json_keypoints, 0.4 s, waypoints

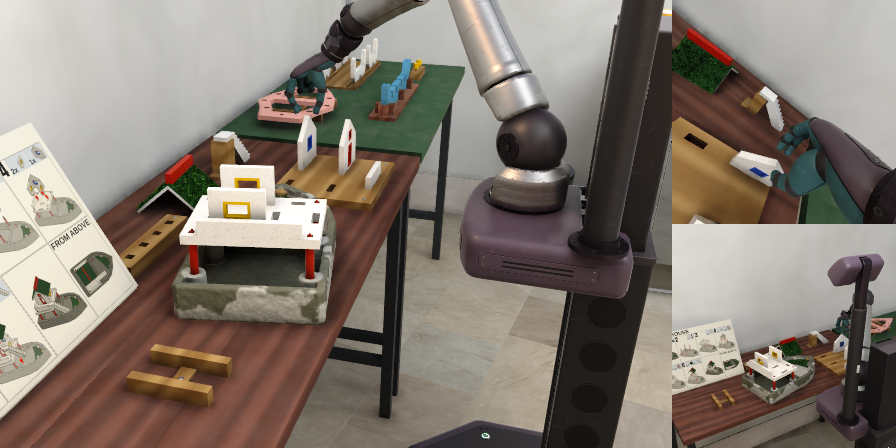R 582 -352 155, 0 0 -100, 100 2 0, 30, tips 15 25 124, 24 70 125, 7 70 125, -10 40 66, -21 39 59. Camera 50 1208 635, 25 -87 -43, -96 -29 1
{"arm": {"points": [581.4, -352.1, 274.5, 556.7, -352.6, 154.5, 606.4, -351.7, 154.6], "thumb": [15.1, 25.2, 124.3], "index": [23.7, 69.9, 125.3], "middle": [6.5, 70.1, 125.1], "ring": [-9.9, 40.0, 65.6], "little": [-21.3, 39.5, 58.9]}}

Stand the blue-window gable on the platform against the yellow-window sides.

{"arm": {"points": [580.9, -352.5, 239.9, 562.0, -352.9, 119.8, 600.2, -352.2, 119.9], "thumb": [15.1, 34.5, 122.3], "index": [23.7, 63.1, 124.5], "middle": [6.5, 63.7, 124.2], "ring": [-9.9, 40.0, 65.3], "little": [-21.5, 39.4, 58.6]}}
